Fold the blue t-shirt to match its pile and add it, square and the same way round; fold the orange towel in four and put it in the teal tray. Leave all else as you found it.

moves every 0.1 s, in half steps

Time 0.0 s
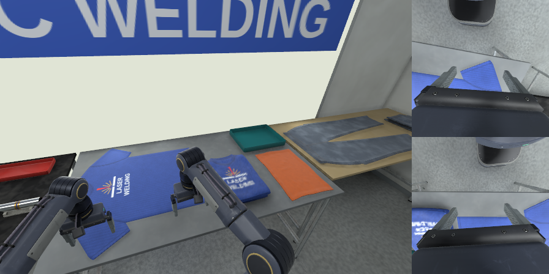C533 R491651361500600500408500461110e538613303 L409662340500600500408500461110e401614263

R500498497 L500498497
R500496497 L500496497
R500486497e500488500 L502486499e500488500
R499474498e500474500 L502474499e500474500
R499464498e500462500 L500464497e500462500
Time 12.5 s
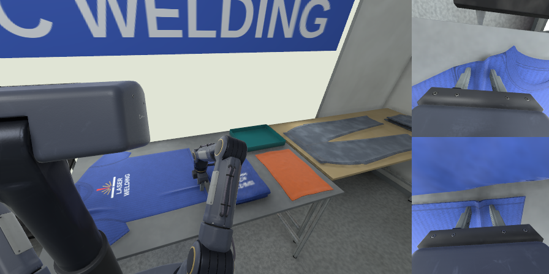C533 R498703436500600501531500405042e524596378 L353703388500600501469499595044e361595327

hold
R500506497500500500500 L500506497
hold
L500504497
R500506497500500500497
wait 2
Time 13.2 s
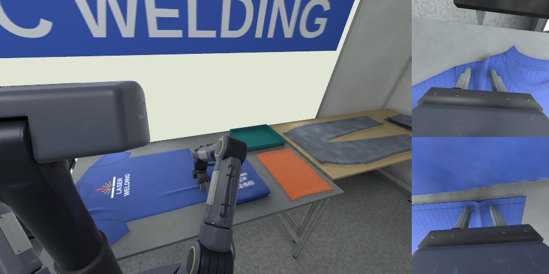C533 R498703436500600501531501405045e524596378 L353703388500600501469499595044e361595327

R502504496500500500509
L500506497
R500506497
L500504497
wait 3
R502504496
L500506497
hold
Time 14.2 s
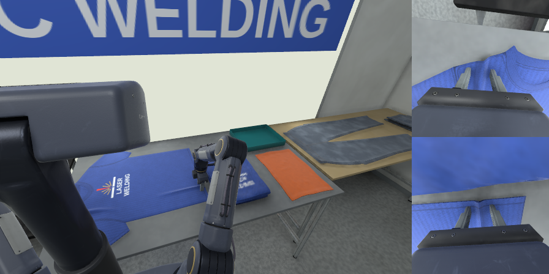C533 R498703436500600501531501405044e524596378 L353703388500600501469499595044e361595327

R500506497 L500504497
hold
hold
hold
L500506497
hold
hold
hold
L500504497
hold
hold
R502504496
hold
R502506496 L500506497
hold
L500504497
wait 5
L500506497
hold
hold
R500504497500500500495 L500504497500500500494
R500506497
hold
hold
hold
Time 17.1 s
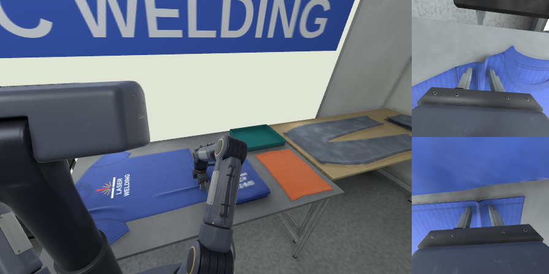C533 R498703436500600501531501405039e524596378 L353703388500600501469499595039e361595327

R502504496 L500506497
R502504496500500500494 L500506497500500500495
R500506497
L500504497500500500497
hold
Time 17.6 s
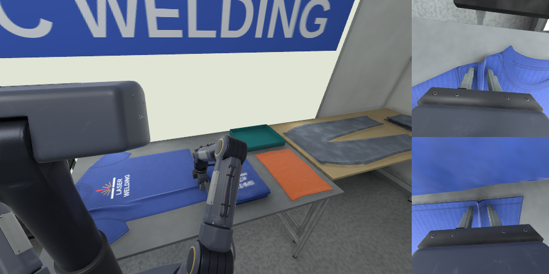C533 R498703435500600501531501405033e524596378 L353703388500600501469499595031e361595327

R500504497500500500495 L500506497498500501497
hold
R500506497500500500497 L500504497500500500497
hold
R500506497500500500497 L500506497500500500497
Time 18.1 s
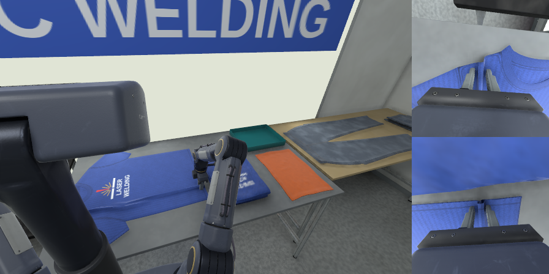C533 R498703436500600501531501405025e524596378 L352703388500600501469499595025e362595327

R500504497
R500504497498500501497 L500504497500500500497
R500506497
R500506497499500498497 L500504497500500500497
hold
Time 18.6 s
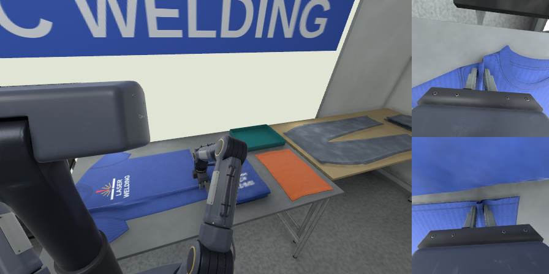C533 R498703436500600500531500405018e524596378 L352703388500600501469499595017e361595327

R502506496500500500497 L500506497500500500497
hold
R502506496500500500496 L500504497500500500497
hold
L500504497498500501497
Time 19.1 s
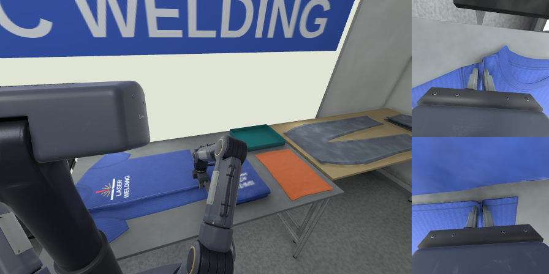C533 R498703436500600501531501405012e524596378 L352703388500600501469499595012e361595327

hold
R502504496500500500497 L500506497500500500497
R502504496500500500504
L500504497499500498503
R500506497
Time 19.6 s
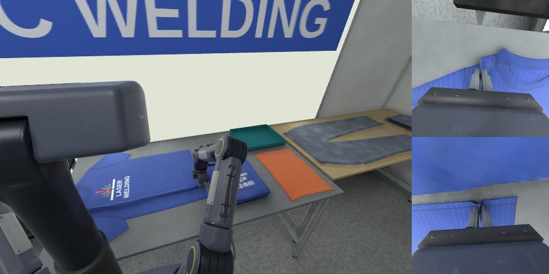C533 R498703435500600501531501405006e524596378 L352703388500600501469499595005e362595327

R500506497499500498490 L500504497500500500495
hold
L500506497
hold
L500504497
hold
hold
L500506497
hold
hold
L500504497
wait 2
R502498499 L500498497
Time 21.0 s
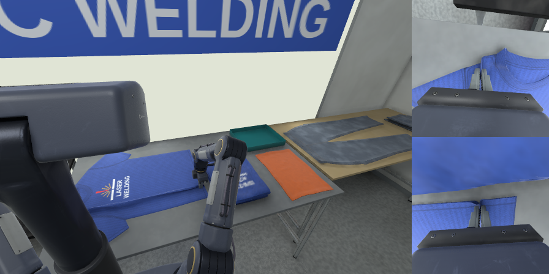C533 R498703436501600501531501405004e524596378 L352703388500600501469499595004e362595327

R502488499 L500488497
R502470499501500502500 L500470497501500502500
R500452497504500502500 L499452498503500500500
R500436497504500502500 L500438500504500502500
R500428500504500502500 L498428501504500502500
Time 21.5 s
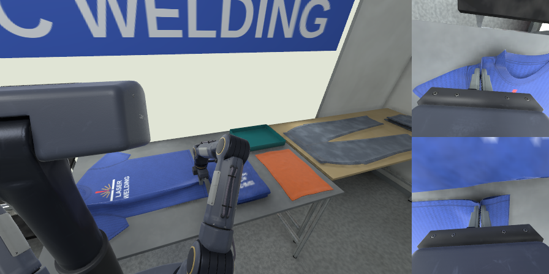C533 R498694435500600502531502405004e525592374 L352694388499600502469497595004e363591323

R501424502504500502500 L500424500504500502500
R503424500504500502500 L499424498504500502500
R500422500504498502500 L499424498506498501500
R500424500504498502500 L499424498
R500424500504500502500 L500422500504500502500
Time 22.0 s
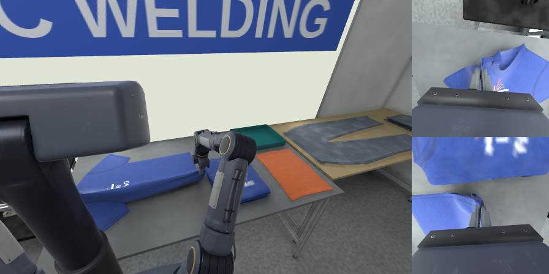C533 R498674436498600506531507405004e527584365 L352674389498600506469493595004e366583314

R501422502504500502500 L500422500504500502500
R502424499504500502500 L500424500504500502500
R500424500506500501500 L497424500504500502500
R500424500 L497424500504500502500
R501426502504500502500 L499426498504500502500
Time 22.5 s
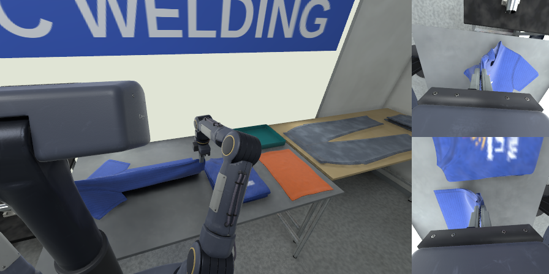C533 R498654437497599510531511406004e527579359 L352654389496599510469489594004e370579308

R503432500504500502500 L500432500504500502500
R502444499504500502500 L500444500
R500462500 L499462498503500500500
R500476500 L499476498
hold
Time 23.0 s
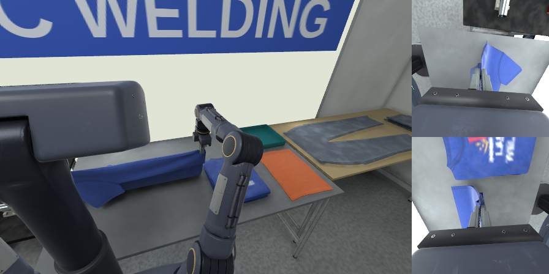C533 R498642437495599512531513406004e527578356 L351642389496599513469487594004e372577305

R502496499 L502496499
R502498499
L500498497
hold
hold
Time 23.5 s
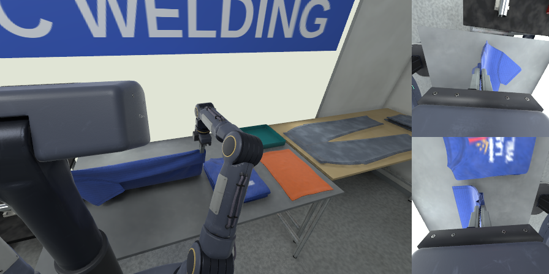C533 R498641437495599512531513406004e527578356 L352641389496599513469487594004e372577305

hold
hold
hold
hold
hold
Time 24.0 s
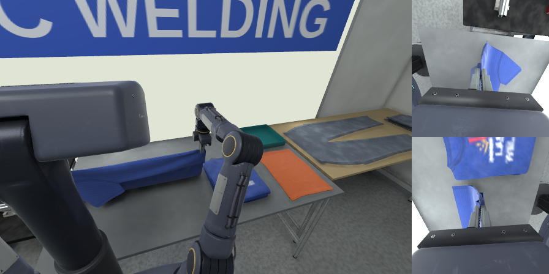C533 R498641437495599512531513406004e527578356 L351641389496599513469487594004e372577305

hold
hold
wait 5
R500492497503500500500 L500492497
R500484497 L500484497503500500500
R502472496503500500500 L500474497
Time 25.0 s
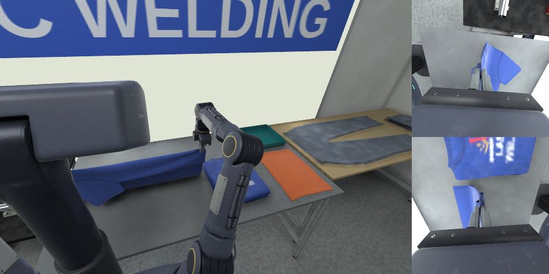C533 R498640437495599513531514406004e527577355 L351640389496599513469486594004e372577305

R502462496504500502500 L500462497504500502500
R502448496506500501500 L502448496504500502500
R502436493507500502500 L502436490507500502500
R503430487507500502500 L503430487507500502500
R506426485507500502500 L504426486507500502500
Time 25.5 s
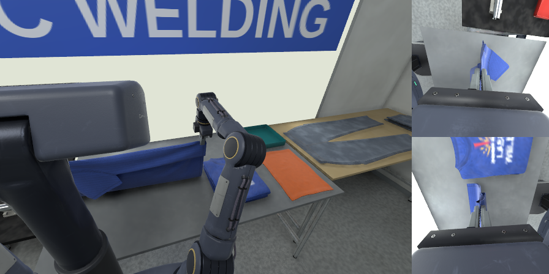C533 R499627436494598518530519407004e528575351 L352627388494598518469481593004e374574301

R506426485507500502500 L506424485508500504500
R506428482507500502500 L506428482508500504500
R505428481508500501500 L506428479507500502500
R506428479510500502500 L505428478508500501500
R508432478507500502500 L505432478508500501500
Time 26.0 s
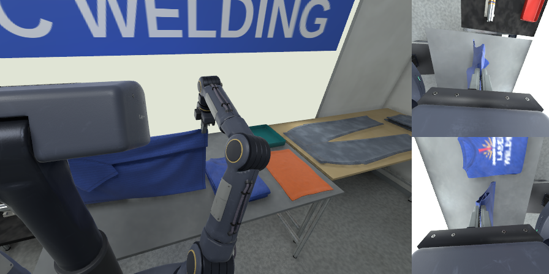C533 R500608431492597525530526408004e528573345 L353608384492597524470475592004e376572296

R507432477507500502500 L507432477508500504500
R508434475510500502500 L508434475508500504500
R509436472510500502500 L509434472508500504500
R510434468508500504500 L509436470508500504500
R511436466507500502500 L509436467508500504500
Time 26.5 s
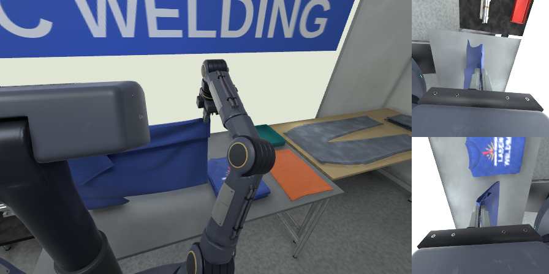C533 R502591425490594531529533410004e529571340 L355591377489594531471467590004e379570291

R513436462510500502500 L511438460508500501500
R513440459510500502500 L513440456508500501500
R515442455508500504500 L513442456508500504500
R515448457507500502500 L513446459508500504500
R512458464506500501500 L512458464
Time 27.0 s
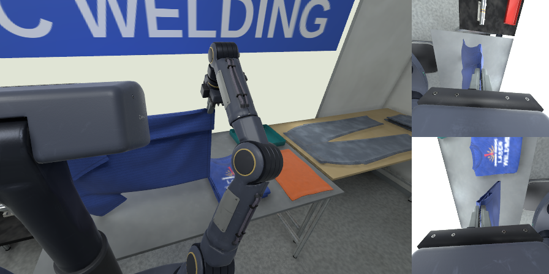C533 R506576415488592538528540413004e531569333 L359576367487592538472460587004e381569284

R509466472506500501500 L509466470506500501500
R506478479 L506478479
R506486485 L503484485
R504492492501500502500
R500496497
